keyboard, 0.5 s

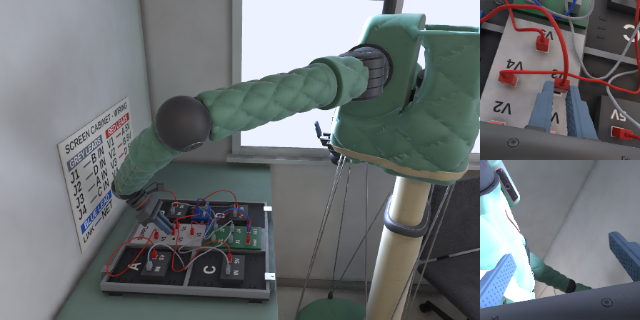R 398 486 1448, -40 -86 -32, -78 14 60, 110. L -238 709 984, 63 78 -3, -5 0 -100, 16. Base. Camera 1664, 0 41 91, 100 -1 0

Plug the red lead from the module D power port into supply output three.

L> d2 f8 w1 j5 x16
